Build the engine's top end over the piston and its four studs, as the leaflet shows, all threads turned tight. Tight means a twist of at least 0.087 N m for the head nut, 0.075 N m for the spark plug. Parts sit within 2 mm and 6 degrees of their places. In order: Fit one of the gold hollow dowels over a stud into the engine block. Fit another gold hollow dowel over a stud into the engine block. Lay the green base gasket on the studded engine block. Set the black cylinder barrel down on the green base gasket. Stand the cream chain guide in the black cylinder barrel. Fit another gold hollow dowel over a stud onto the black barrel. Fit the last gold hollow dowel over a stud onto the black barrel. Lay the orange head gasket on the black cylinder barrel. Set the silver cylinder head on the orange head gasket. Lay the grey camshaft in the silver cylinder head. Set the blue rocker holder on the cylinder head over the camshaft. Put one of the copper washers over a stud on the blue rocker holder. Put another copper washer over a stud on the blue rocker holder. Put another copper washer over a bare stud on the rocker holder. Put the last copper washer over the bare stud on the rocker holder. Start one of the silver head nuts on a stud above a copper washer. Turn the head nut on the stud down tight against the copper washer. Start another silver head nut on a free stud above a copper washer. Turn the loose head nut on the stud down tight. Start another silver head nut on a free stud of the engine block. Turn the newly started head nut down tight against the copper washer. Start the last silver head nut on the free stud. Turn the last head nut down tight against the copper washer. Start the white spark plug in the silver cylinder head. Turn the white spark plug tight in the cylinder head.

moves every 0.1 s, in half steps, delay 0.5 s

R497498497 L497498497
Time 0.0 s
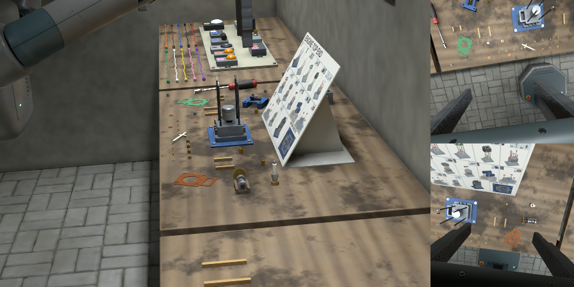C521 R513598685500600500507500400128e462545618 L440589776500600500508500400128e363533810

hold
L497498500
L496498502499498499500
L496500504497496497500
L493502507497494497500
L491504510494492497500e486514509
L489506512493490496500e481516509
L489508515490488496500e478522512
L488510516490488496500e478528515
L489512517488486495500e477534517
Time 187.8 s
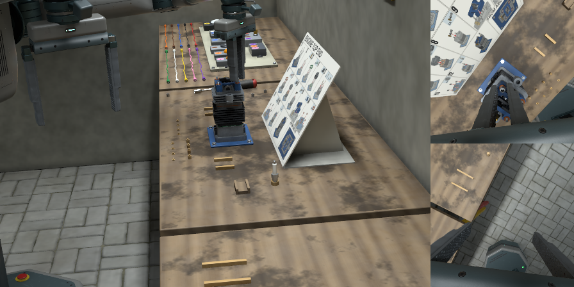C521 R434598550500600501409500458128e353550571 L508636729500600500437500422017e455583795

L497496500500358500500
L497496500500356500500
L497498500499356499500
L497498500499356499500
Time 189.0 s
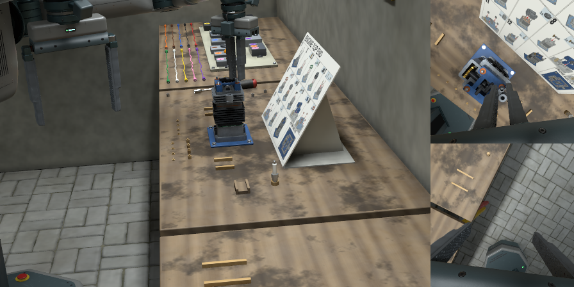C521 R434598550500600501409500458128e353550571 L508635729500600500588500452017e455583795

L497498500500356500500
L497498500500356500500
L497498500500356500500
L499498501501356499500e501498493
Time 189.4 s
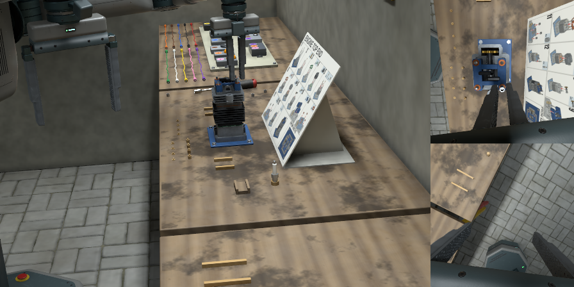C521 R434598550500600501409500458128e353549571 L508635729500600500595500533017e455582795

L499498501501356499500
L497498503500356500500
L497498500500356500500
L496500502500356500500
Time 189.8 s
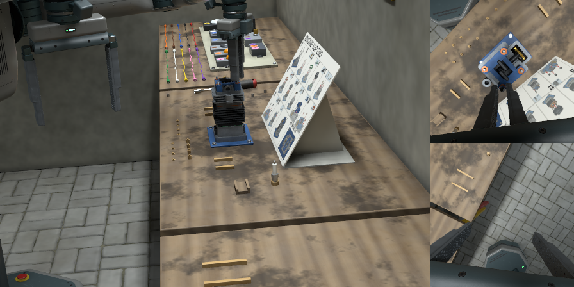C521 R434598550500600501409500458128e353549571 L508635729499600500540500592017e456582795

L497500500500356500500
L497498500500374500500
L497498500500416500500
hold
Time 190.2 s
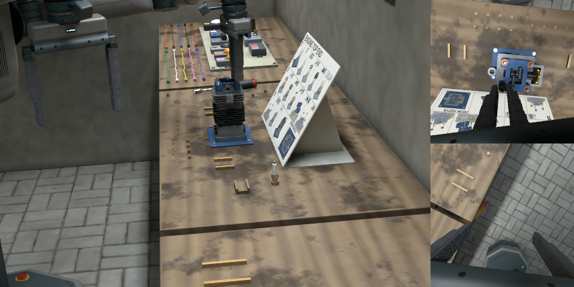C521 R434598550500600501409500458128e354550572 L508635729500600500468500595017e455582795

hold
hold
hold
L499496501
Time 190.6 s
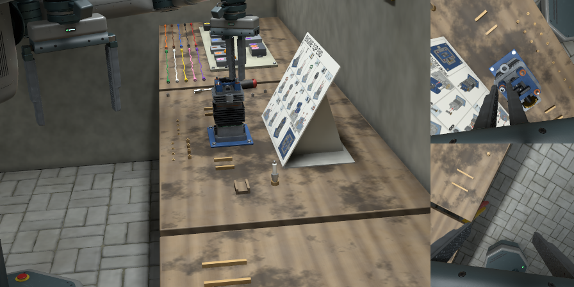C521 R434598550500600501409500458128e354550572 L508635729500600500406500533017e455583795

hold
hold
L497496500500500500483
hold
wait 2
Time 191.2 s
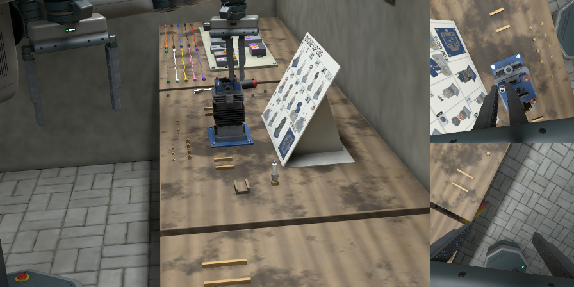C521 R434598550500600501409500458128e353550572 L508635729500600500401500515017e455583795

L497498500500508500500
L497498500500546500500
L497498500500590500500e502494491
L497498500500624500500
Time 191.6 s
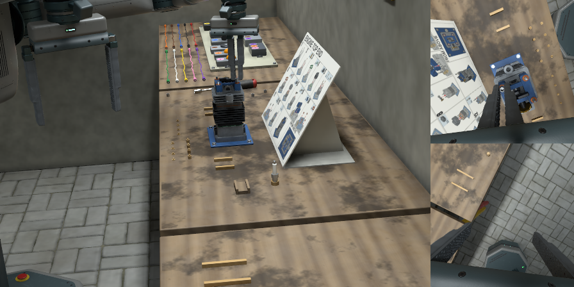C521 R434598550500600501409500458128e353550572 L508635729500600500401500515009e455583795

L497498500499638499500
L497498500499642499500
L497498500500644500500
L497498500500644500500
L497498500500644500500
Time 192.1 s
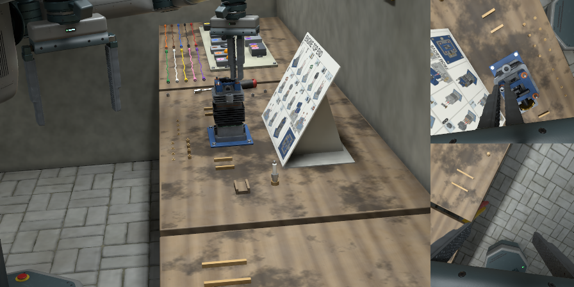C521 R434598550500600501409500458128e353550572 L508635729499600500407499536009e455582795

L497498500500644500500
L497498500500644500500
L497498500500644500500
L497498500500644500500e501496496
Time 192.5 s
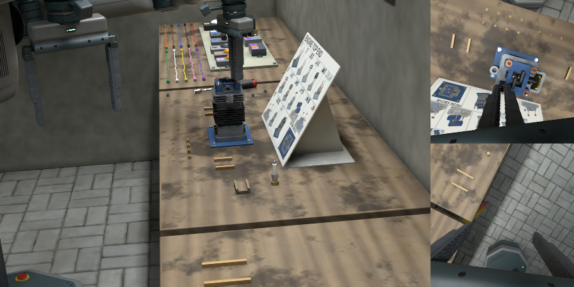C521 R434598550500600501409500458128e354550572 L508635729500600500452500588009e455582795

L497498500500644500500
L497498500500644500500
L499498501500644500500
L499498501500644500500
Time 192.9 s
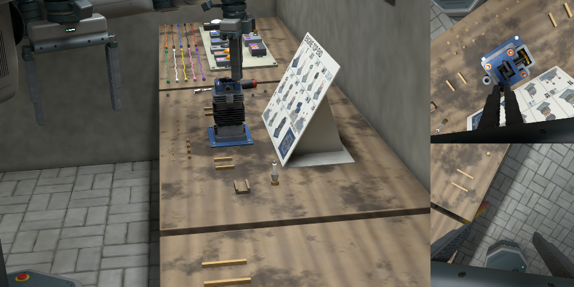C521 R434598550500600501409500458128e353550572 L508635729500600500542500591009e455583795

L499498501500644500500
L499498501500644500500
L499498501500644500500
L499498501500644500500
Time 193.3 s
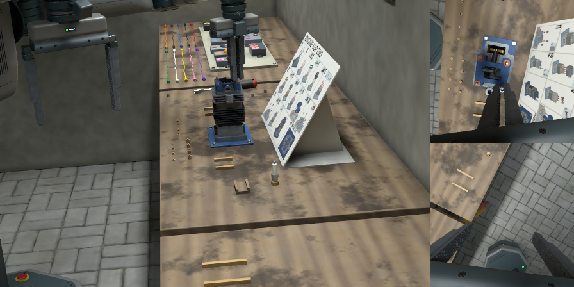C521 R434598550500600501409500458128e353549571 L508635729500600500592500540009e455582795

L499498501500644500500
L499498501500642500500
L499498501500642500500
L499498501500644500500
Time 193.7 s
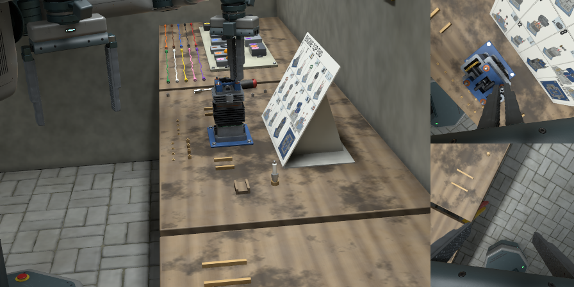C521 R434598550500600501409500458128e353549571 L508635729500600500586500450009e455582795

L499498501500642500500
L499498501499608499500
L497498500499562499500
hold
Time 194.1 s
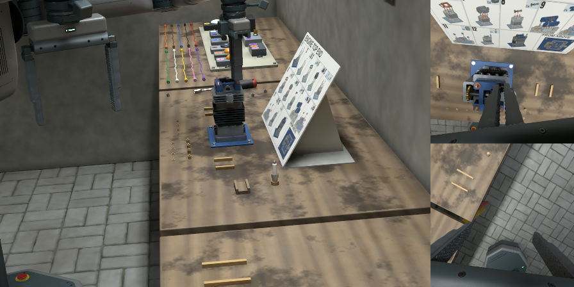C521 R434598550500600501409501458128e353549571 L508635729500600500521500402009e455583795

hold
hold
hold
L499498501500500500510
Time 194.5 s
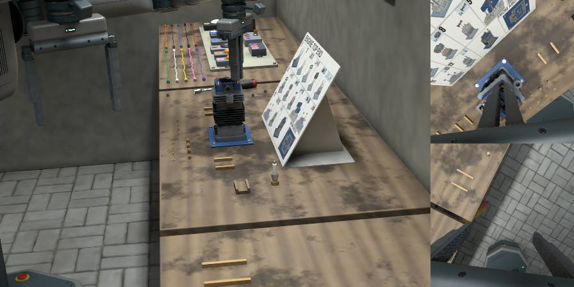C521 R434598550500600501409501458128e353549571 L508635729499600500446500416009e456583795

L499498501500500500508
hold
hold
L497496500500482500500
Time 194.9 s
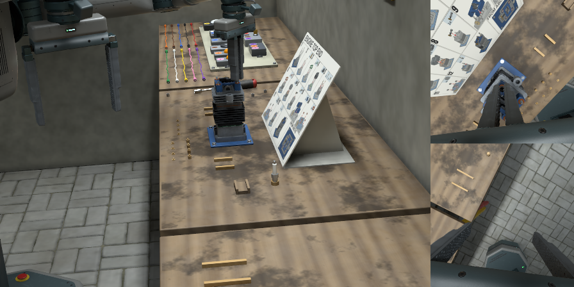C521 R434598550500600501409500458128e353549571 L508635729500600500437500422009e455583796

L497494500500440500500e502494491
L497494500500398500500
L497496500500370500500
L497496500500360500500
L497496500500356500500
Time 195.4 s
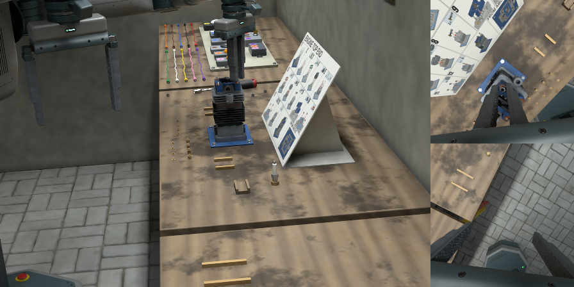C521 R434598550500600501409500458128e353549571 L508635729500600500437500422017e455583796

L497498500500356500500
L497498500500356500500
L499498501500356500500e502494491
L499498501500356500500
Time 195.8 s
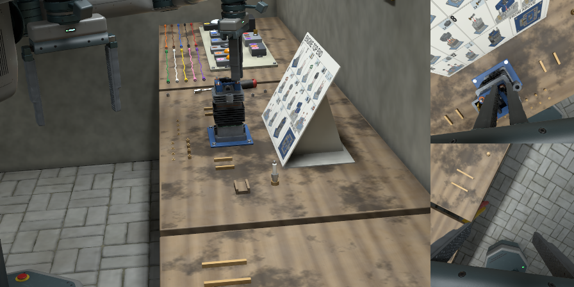C521 R434598550500600501409501458128e353549571 L508635729500600500479500402017e455582795

L499498501500356500500
L497498500500356500500
L497500500500356500500
L497500500500356500500
